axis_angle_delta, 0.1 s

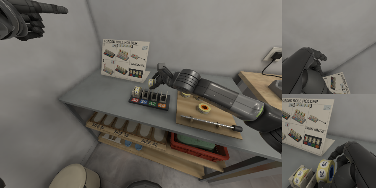R 601 74 949, 16 63 -76, 98 1 21, 33, tips 15 14 124, 16 80 125, 6 45 63, -10 43 56, -22 42 51. L 442 361 1267, 100 -5 -8, -5 -100 5, 72, tips 15 12 123, 15 -105 124, 6 -44 75, -10 -40 66, -21 -39 60. Base. Camera 165 23 1266, 71 20 -67, 23 -97 -4

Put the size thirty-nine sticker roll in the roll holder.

right position: 0.3 2.2 -1.0; rotation: 0.96 0.14 -0.26 7.6; gripper: 1.9; thumb: 0.2 1.8 -0.3; index: 0.1 -1.8 -0.3; middle: 0.0 -0.1 0.1; ring: 0.0 0.0 0.0; little: 0.1 0.0 0.0
left gripper: 7.2; thumb: 0.0 0.0 0.0; index: 0.0 0.0 0.1; middle: 0.0 0.0 0.0; ring: 0.0 0.0 0.1; little: 0.0 0.0 0.0
base: 0.0 0.0 0.0
